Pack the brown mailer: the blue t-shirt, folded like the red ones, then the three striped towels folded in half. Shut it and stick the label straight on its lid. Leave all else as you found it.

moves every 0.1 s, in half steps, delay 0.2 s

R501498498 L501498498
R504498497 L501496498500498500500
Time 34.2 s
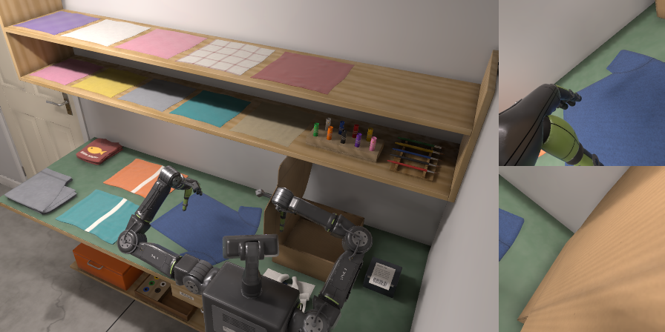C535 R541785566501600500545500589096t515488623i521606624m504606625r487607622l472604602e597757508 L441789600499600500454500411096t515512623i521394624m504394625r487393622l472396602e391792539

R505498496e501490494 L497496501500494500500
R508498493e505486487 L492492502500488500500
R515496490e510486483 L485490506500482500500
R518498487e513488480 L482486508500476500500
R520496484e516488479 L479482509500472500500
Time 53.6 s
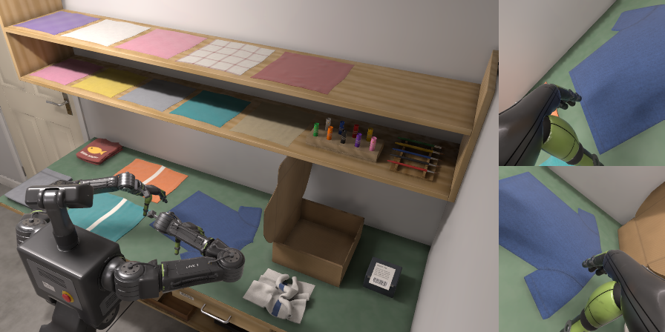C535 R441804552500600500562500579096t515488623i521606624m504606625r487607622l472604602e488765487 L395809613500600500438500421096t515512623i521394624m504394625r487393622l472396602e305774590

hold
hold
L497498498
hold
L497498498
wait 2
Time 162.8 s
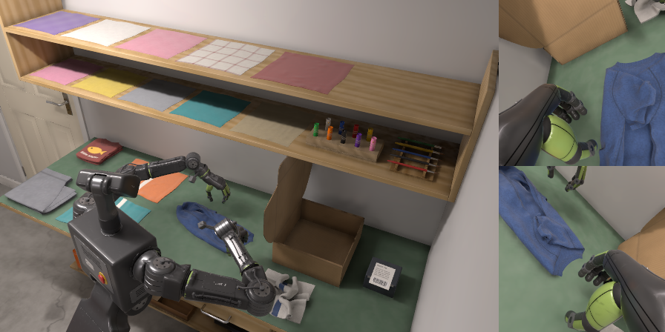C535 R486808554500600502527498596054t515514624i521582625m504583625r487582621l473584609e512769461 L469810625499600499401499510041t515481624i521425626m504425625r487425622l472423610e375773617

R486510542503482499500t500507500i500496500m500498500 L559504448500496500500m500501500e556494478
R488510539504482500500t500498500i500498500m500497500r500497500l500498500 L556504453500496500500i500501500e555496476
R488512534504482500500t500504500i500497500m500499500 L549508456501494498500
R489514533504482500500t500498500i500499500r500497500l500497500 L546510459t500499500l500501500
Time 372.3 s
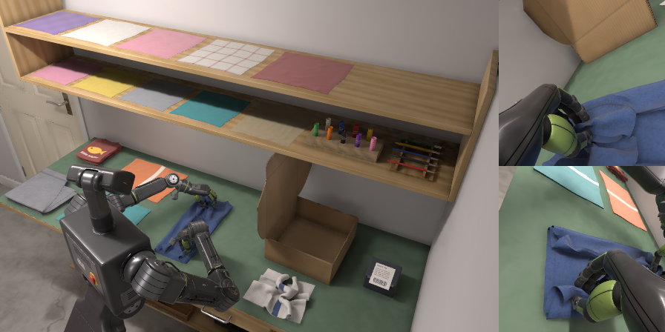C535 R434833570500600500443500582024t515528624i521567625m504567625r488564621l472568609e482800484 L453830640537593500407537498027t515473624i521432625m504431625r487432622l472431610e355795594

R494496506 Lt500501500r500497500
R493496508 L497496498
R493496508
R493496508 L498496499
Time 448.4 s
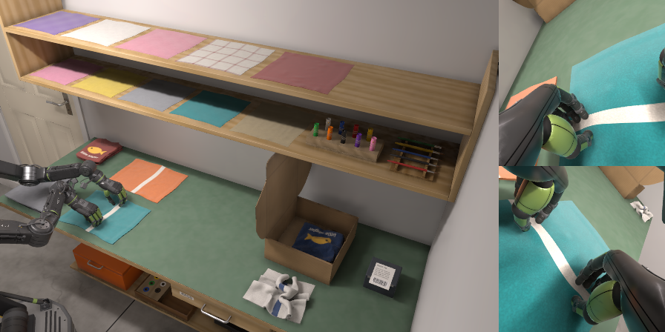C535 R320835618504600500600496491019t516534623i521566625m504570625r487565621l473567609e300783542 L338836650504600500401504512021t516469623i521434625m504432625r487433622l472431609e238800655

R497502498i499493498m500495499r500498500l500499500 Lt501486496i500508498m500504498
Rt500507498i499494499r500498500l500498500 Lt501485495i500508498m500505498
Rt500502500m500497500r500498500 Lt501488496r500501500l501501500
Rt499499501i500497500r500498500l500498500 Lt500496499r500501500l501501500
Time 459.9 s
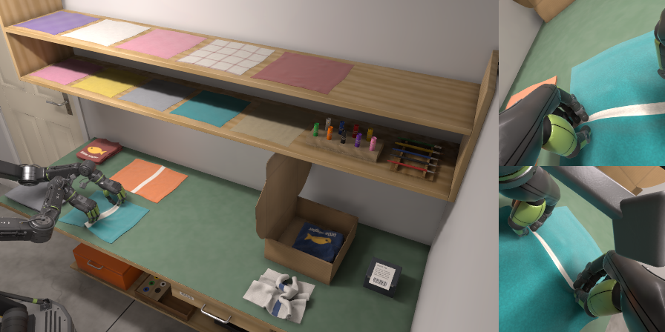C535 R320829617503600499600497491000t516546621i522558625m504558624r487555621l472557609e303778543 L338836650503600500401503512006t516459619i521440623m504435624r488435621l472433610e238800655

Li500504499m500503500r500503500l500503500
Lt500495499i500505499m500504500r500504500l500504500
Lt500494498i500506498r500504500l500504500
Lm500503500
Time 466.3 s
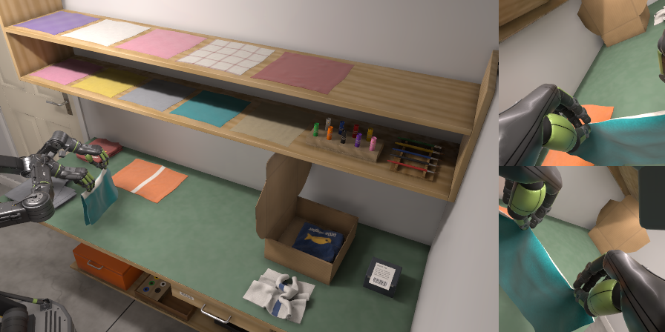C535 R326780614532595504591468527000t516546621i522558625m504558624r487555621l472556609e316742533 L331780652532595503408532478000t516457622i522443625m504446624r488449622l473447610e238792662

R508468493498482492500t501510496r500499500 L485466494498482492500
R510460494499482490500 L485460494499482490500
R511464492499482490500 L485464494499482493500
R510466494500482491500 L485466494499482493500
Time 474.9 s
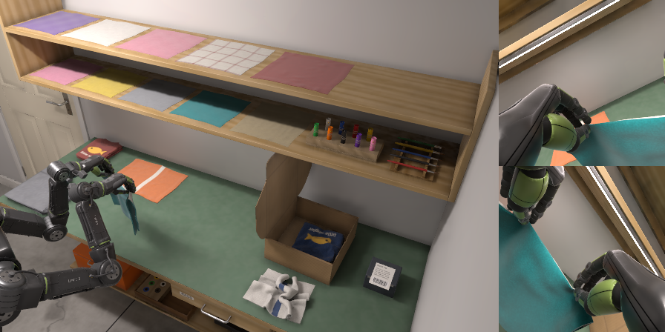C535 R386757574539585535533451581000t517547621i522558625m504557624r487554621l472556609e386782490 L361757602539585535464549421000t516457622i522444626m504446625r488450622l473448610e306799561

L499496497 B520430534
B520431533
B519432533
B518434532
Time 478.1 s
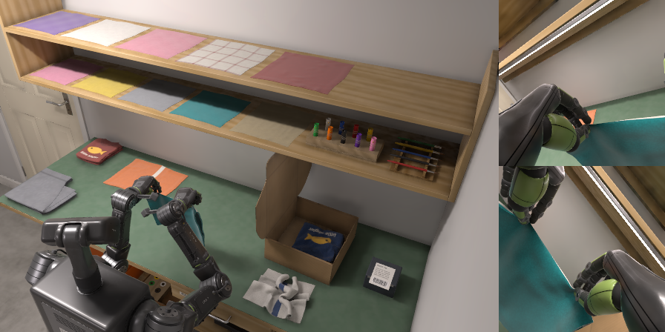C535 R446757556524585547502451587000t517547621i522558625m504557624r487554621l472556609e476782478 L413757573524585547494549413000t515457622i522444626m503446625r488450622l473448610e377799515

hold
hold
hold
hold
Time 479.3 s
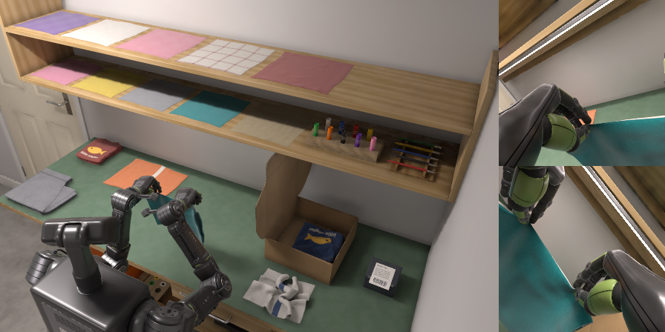C535 R446757556524585547502451587000t517547621i522558625m504557624r487554621l472556609e476782478 L413757573524585547494549413000t515457622i522444626m503446625r488450622l473448610e377799515

hold
hold
hold
hold
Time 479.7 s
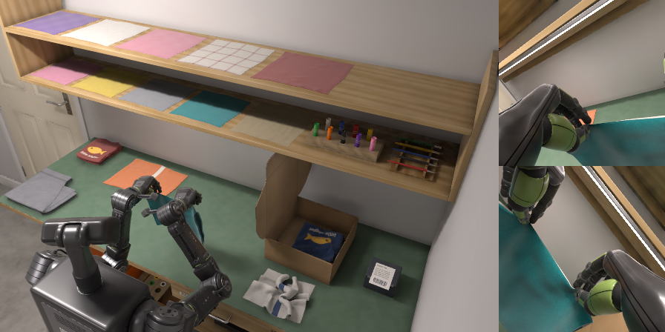C535 R446757556524585547502451587000t517547621i522558625m504557624r487554621l472556609e476782478 L413757573524585547494549413000t515457622i522444626m503446625r488450622l473448610e377799515

hold
B500499500
B500494500
B500486500
B500477500
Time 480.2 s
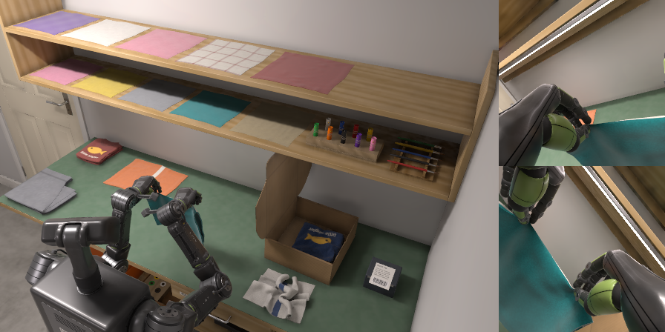C535 R446757556524585547502451587000t517547621i522558625m504557624r487554621l472556609e477782477 L413757573524585547494549413000t515457622i522444626m503446625r488450622l473448610e377799515

B500470500
B500463500
B500456500
B500451500
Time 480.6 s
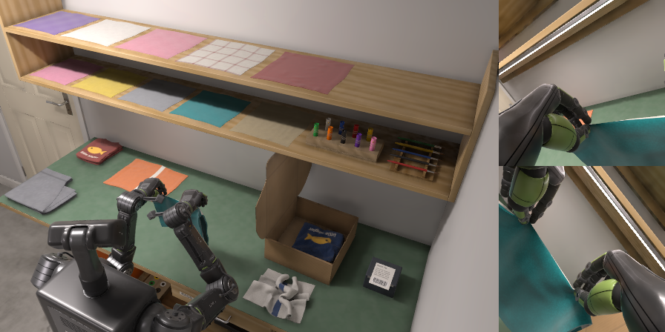C535 R456757551524585547502451587000t517547621i522558625m504557624r487554621l472556609e488783471 L422757568524585547494549413000t515457622i522444626m503446625r488450622l473448610e389799509

B500446499
B499441499
B499437500
B500435500
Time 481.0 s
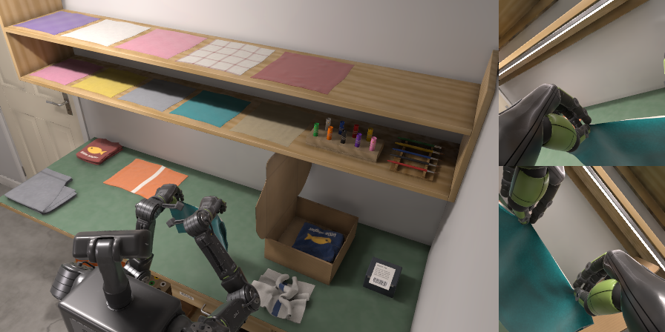C535 R475757541524585547502451587000t517547621i522558625m504557624r487554621l472556609e509782461 L442757558524585547494549413000t515457622i522444626m503446625r488450622l473448610e409799499

B500433500
B500432500
B500433500
B500434499
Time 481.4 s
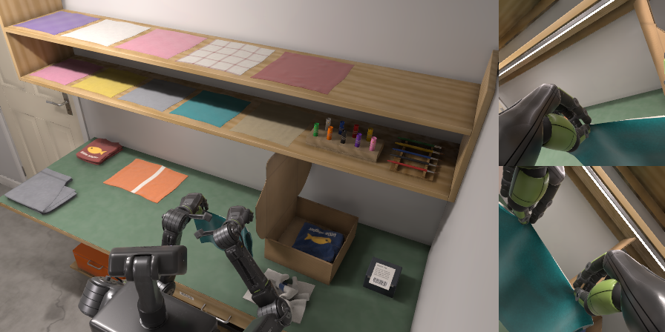C535 R501757528524585547502451587000t517547621i522558625m504557624r487554621l472556609e534782447 L468757544524585547494549413000t515457622i522444626m503446625r488450622l473448610e435799485

B500435499
B500438500
B500442500
B500447500
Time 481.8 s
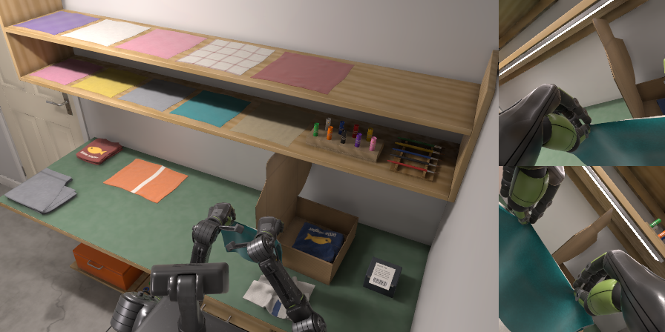C535 R527757514524585547502451587000t517547621i522558625m504557624r487554621l472556609e559782434 L493757531524585547494549413000t515457622i522444626m503446625r488450622l473448610e460799472

B500453500
B500459500
B500466500
B499473500
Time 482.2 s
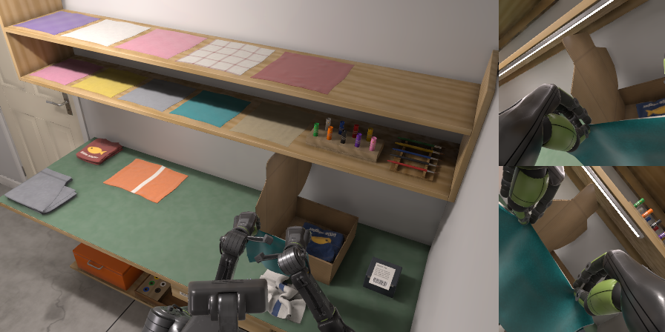C535 R547757504524585547502451587000t517547621i522558625m504557624r487554621l472556609e578782425 L514757521524585547494550413000t515457622i522444626m503446625r488450622l473448610e479799463

B499480500
B500488500
B501495500
B506499499
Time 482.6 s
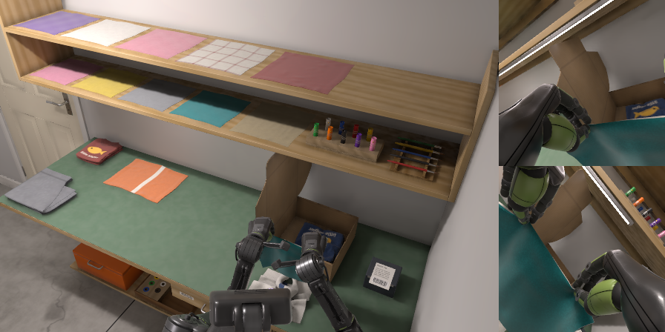C535 R556757498524585547503451587000t517547621i522558625m504557624r487554621l472556609e586782420 L523757515524585547494550413000t515457622i522444626m503446625r488450622l473448610e487799458

B514501498
B524501497
B533500496
B541499495
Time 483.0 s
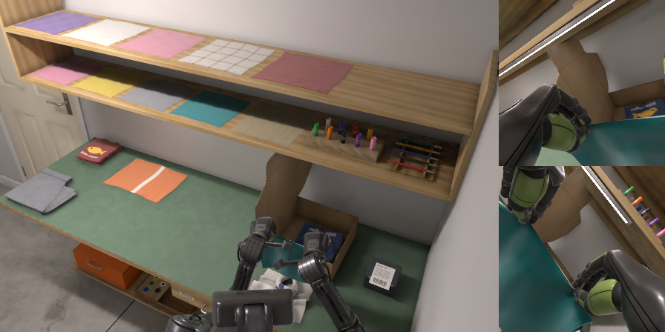C535 R558756501525585547503451587000t517547621i522558625m504557624r487554621l472556609e589782425 L525756518524585547494550413000t515457622i522444626m503446625r488450622l473448610e490799463

B547499494
B550499493
B552499493
B553499493
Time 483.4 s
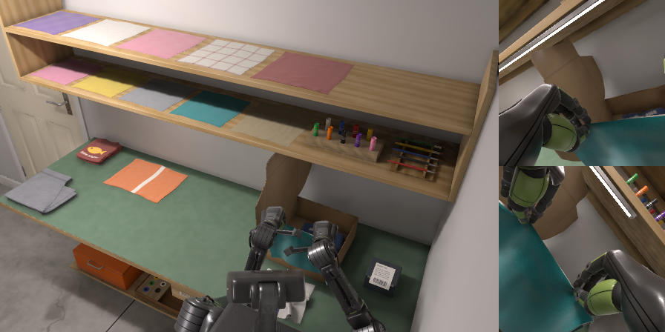C535 R570757517525585546504451587000t517547621i522558625m504557624r487554621l472556609e599782440 L537757535525585546492549413000t515457622i522444626m503446625r488450622l473448610e501799481

B551500494
B548500494
B543499494
B537499495
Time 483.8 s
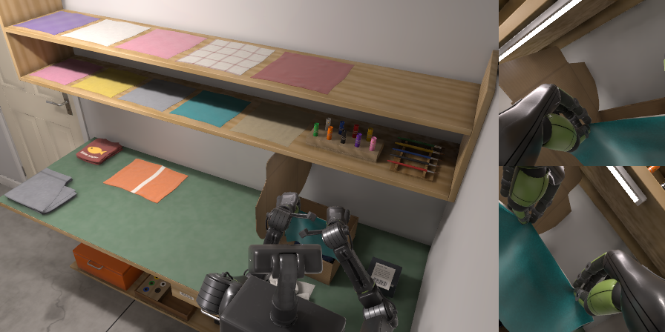C535 R583757536526585546506451587000t517547621i522558625m504557624r487554621l472556609e611782458 L551757554526585546491549414000t515457622i522444626m503446625r488450622l473448610e513799500

B528500497
B519500498
B510500499
hold
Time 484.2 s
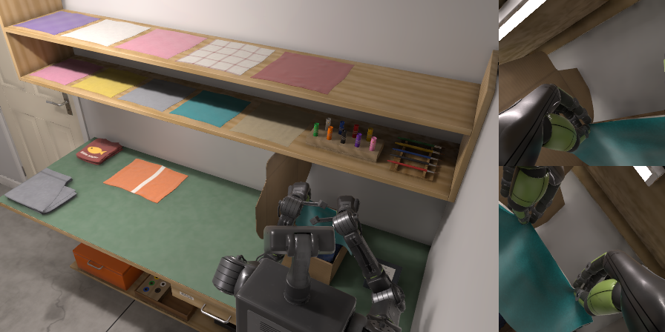C535 R593757548526585545507451587000t517547621i522558625m504557624r487554621l472556609e618782468 L560757567526585545489549414000t515457622i522444626m503446625r488450622l473448610e521799512

hold
hold
hold
hold
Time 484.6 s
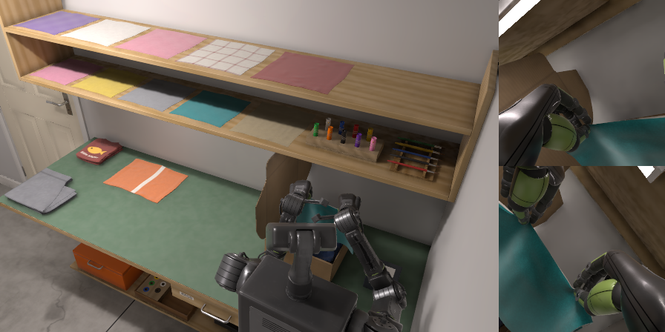C535 R593757548527585546507451587000t517547621i522558625m504557624r487554621l472556609e618782469 L560756567527585546489550414000t515457622i522444626m503446625r488450622l473448610e521799512

hold
hold
hold
hold
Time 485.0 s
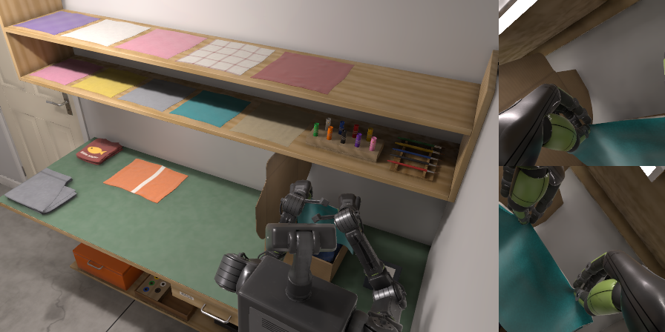C535 R593757549527585546507451587000t517547621i522558625m504557624r487554621l472556609e618782469 L561757568526585545489549414000t515457622i522444626m503446625r488450622l473448610e521799512

hold
L501498498
hold
hold
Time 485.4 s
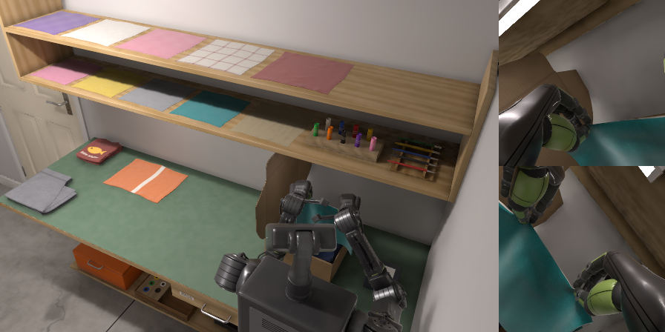C535 R593757549527585546507451587000t517547621i522558625m504557624r487554621l472556609e618782469 L561757567527585545489549414000t515457622i522444626m503446625r488450622l473448610e521799512

hold
hold
hold
hold
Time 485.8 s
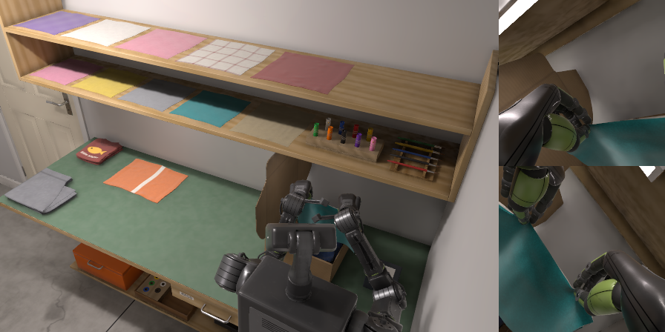C535 R593757549527585546507451587000t517547621i522558625m504557624r487554621l472556609e618782469 L561757568527585545489549414000t515457622i522444626m503446625r488450622l473448610e521799512

hold
hold
hold
hold
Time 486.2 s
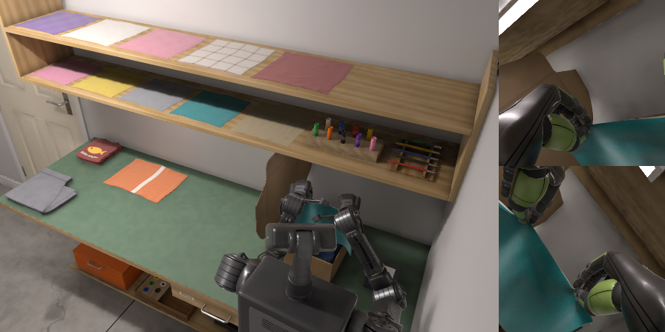C535 R593757549527585546507451587000t517547621i522558625m504557624r487554621l472556609e618782469 L561757568527585545489549414000t515457622i522444626m503446625r488450622l473448610e521799512

hold
hold
hold
hold
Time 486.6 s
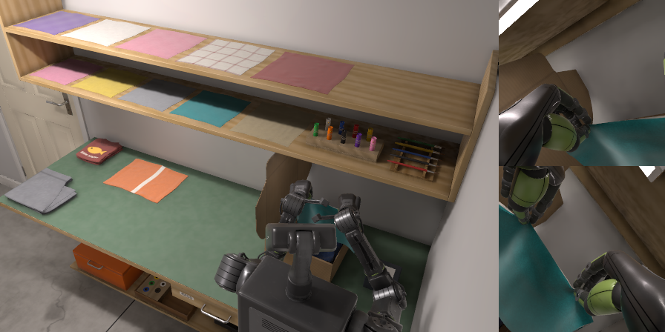C535 R593757549527585546507451587000t517547621i522558625m504557624r487554621l472556609e618782469 L561757568527585545489549414000t515457622i522444626m503446625r488450622l473448610e521799512

hold
hold
hold
hold
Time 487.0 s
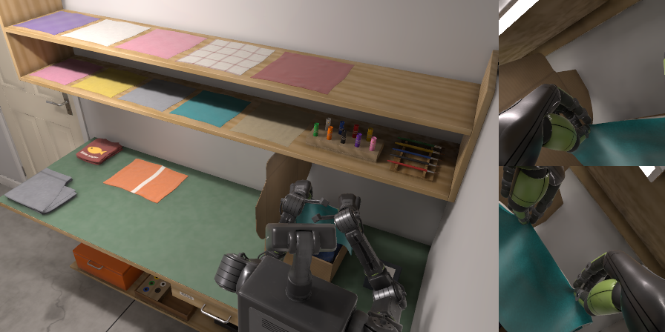C535 R593757549527585546507451587000t517547621i522558625m504557624r487554621l472556609e618782469 L561757568527585545489549414000t515457622i522444626m503446625r488450622l473448610e521799512

hold
hold
hold
hold
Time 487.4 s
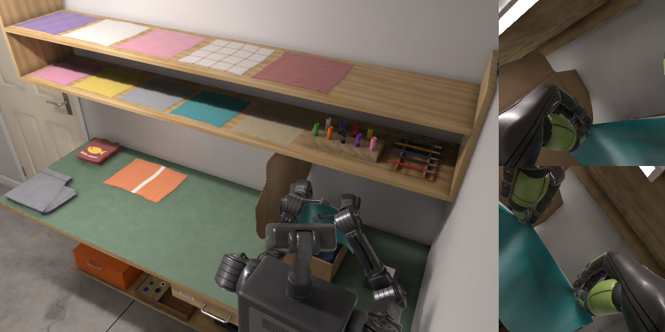C535 R593757549527585546507451587000t517547621i522558625m504557624r487554621l472556609e618782469 L561757568527585545489549414000t515457622i522444626m503446625r488450622l473448610e521799512

hold
hold
hold
hold
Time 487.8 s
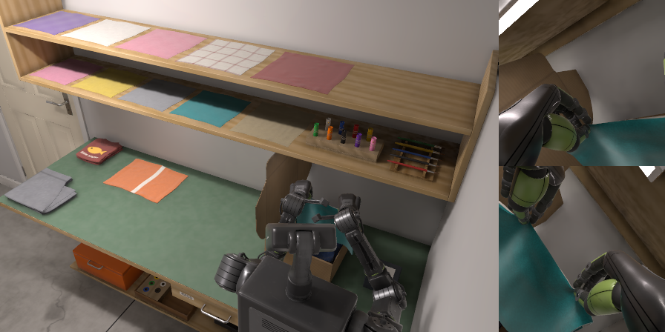C535 R593757549527585546507451587000t517547621i522558625m504557624r487554621l472556609e618782469 L561757568527585545489549414000t515457622i522444626m503446625r488450622l473448610e521799512

hold
hold
hold
hold
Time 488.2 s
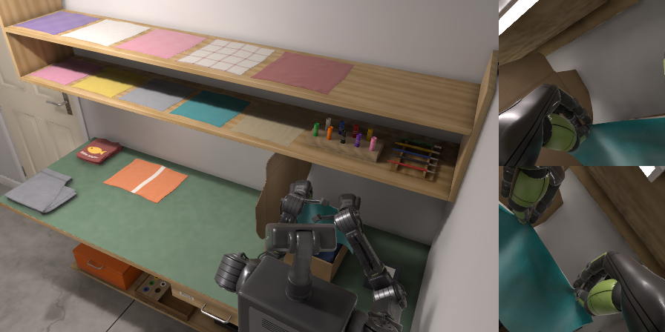C535 R593757549527585546507451587000t517547621i522558625m504557624r487554621l472556609e618782469 L561757568527585545489549414000t515457622i522444626m503446625r488450622l473448610e521799512

hold
hold
R498498503 L496498503e492498507
R494498510e507486504 L495498509e481496514
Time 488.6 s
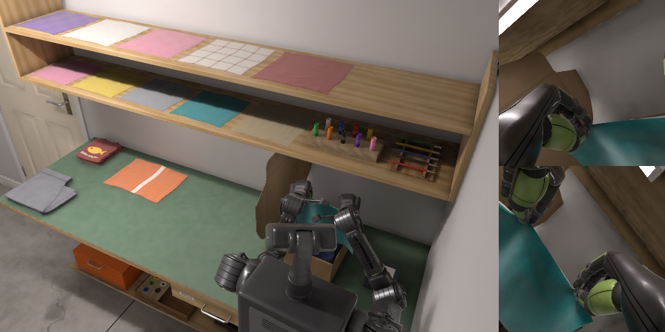C535 R593757549527585546507451587000t517547621i522558625m504557624r487554621l472556609e618782469 L561757568527585545489549414000t515457622i522444626m503446625r488450622l473448610e521799512

R488500521e514476508 L491498520502498501500e469494524
R485502531e513470510 L485500531502496501500e458492527
R483502539502498501500e507470513 L483502539502496501500e452490528
R483502543e497476514 L483502543503496502500e453488527
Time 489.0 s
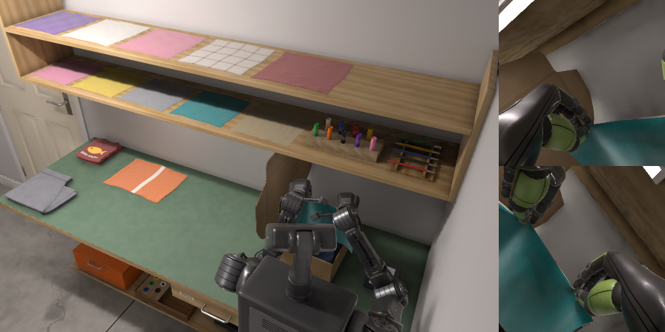C535 R591757553527585546507451587000t517547621i522558625m504557624r487554621l472556609e620778471 L559757571525585546490550414000t515457622i522444626m503446625r488450622l473448610e515798517

R486506545502498501500e495476513 L487506543503496504500e465492517
R489506544501498503500e500472512 L490506543501496503500e482494508
R496506541e506470510 L497508539502496501500e488498505
R502508538502498501500e507472508 L505510537503496502500e495498504
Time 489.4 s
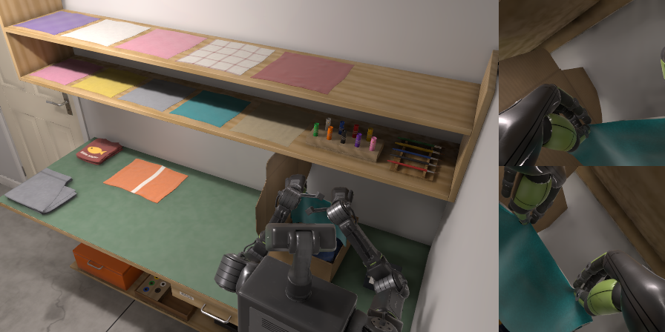C535 R588759563526585546506451587000t517547621i522558625m504557624r487554621l472556609e619772473 L555759581522585548492550414000t515457622i522444626m503446625r488450622l473448610e508796521

R508510539e504480505 L509510537
R513510539502498501500e502480505 L511510538501498503500
R513514539e501476507 L514512540501500503500
R516516541e503470506 L516514541503500504500
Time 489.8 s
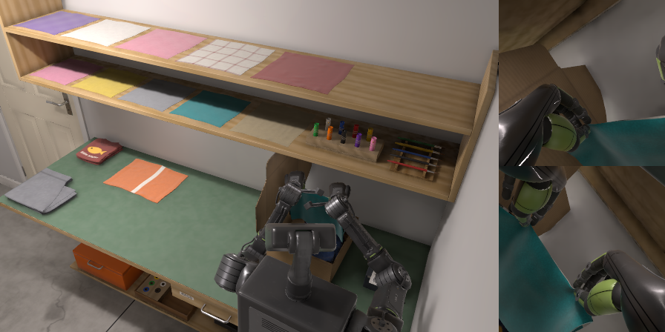C535 R588761572525585546506451587000t517547621i522558625m504557624r487554621l472556609e620766475 L556761591520585549493551414000t515457622i522444626m503446625r488450622l473448610e507795522

R518518542499500502500e498470508 L519518540
R519518540e495470509 L519520540501500503500
R516522537e492474510 L518522537503500504500
R517524535e492478507 L518522533
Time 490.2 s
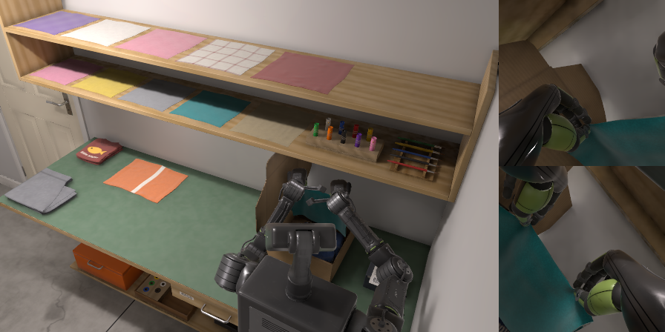C535 R591766582524586546506452587000t517547621i522558625m504557624r487554621l472556609e620760477 L559766600518585549492551414000t515457622i522444626m503446625r488450622l473448610e508793523

R516526529e489484508 L517524528501500503500
R514528524499500502500e487486507 L515528522
R512532520e487486507 L514532519e495498502
R511536517e487490507 L512538516500500500500e493502501
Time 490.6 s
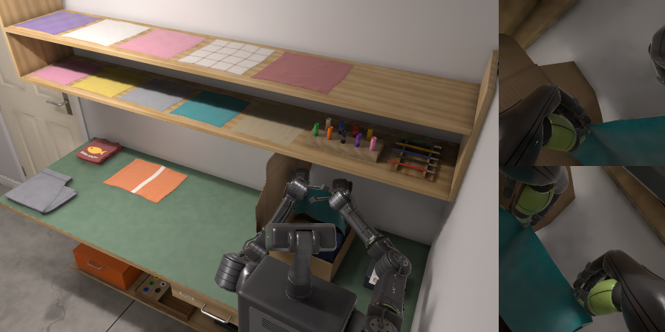C535 R595772590524586546506452587000t517547621i522558625m504557624r487554621l472556609e618755479 L563772608515586549491551414000t515457622i522444626m503446625r488450622l473448610e509792523

R509536512500500500500e488494505 L507536513499500502500
R508532507499500502500e490494506 L507534508
R505524503e491496504 L505522503
R503514499e491500504 L503514499
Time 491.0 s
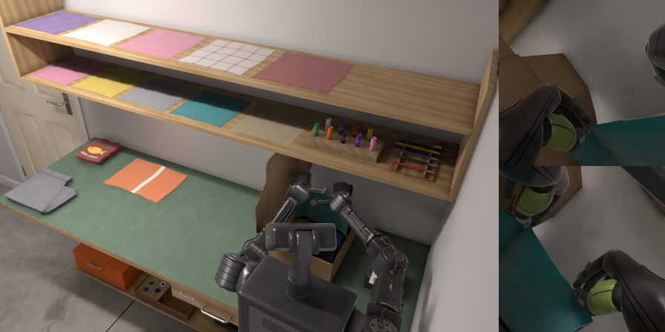C535 R597780594523586545506453588000t517547621i522558625m504557624r487554621l472556609e616753480 L565780612515586549491550414000t515457622i522444626m503446625r488450622l473448610e508793523

R501504498e492500502 L501502498
Re495500502
hold
hold
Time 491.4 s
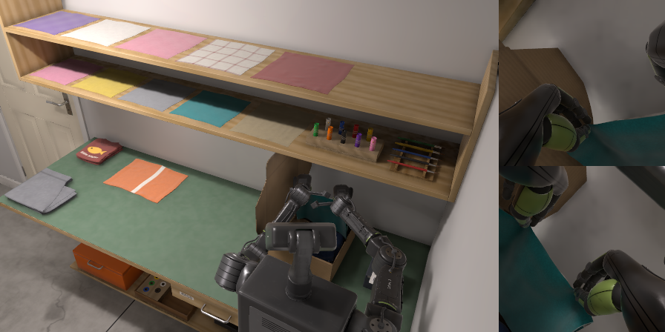C535 R597783595523587545507453588000t517547621i522558625m504557624r487554621l472556609e615753480 L565783613515586549490551414000t515457622i522444626m503446625r488450622l473448610e508794522

hold
hold
R501496494
hold
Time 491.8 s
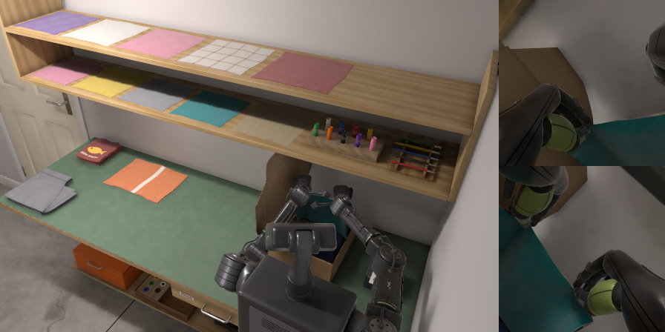C535 R597783595523587545507453588000t517547621i522558625m504557624r487554621l472556609e615753480 L565783613515586549491550414000t515457622i522444626m503446625r488450622l473448610e508794522

hold
hold
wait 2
Le518504492
Le536510481
